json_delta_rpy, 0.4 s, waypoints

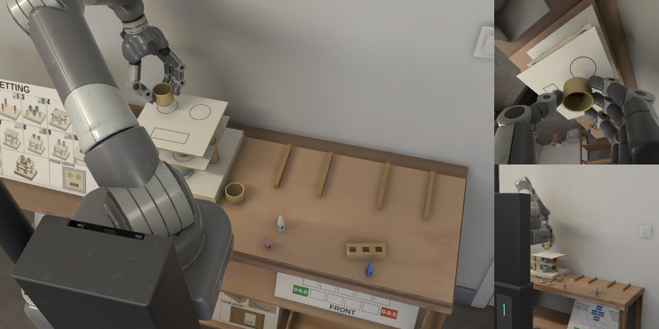R 593 231 272, -17 -23 -96, 80 -60 0, 44, tips 0 -33 176, 30 27 177, 0 34 179, -30 26 177. Camera -404 -336 1302, 60 21 -77, 25 -97 -7

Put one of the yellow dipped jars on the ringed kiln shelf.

{"arm": {"position": {"x": 17.0, "y": 6.8, "z": -11.3}, "rotation": {"roll": 0.3, "pitch": -0.6, "yaw": -1.0}, "grip": 0.19, "thumb": {"thumb_x": 0.0, "thumb_y": 3.9, "thumb_z": -0.2}, "index": {"index_x": 0.0, "index_y": 0.0, "index_z": -0.5}, "middle": {"middle_x": 0.0, "middle_y": -8.6, "middle_z": -2.0}, "ring": {"ring_x": 0.0, "ring_y": 0.8, "ring_z": 0.4}}}
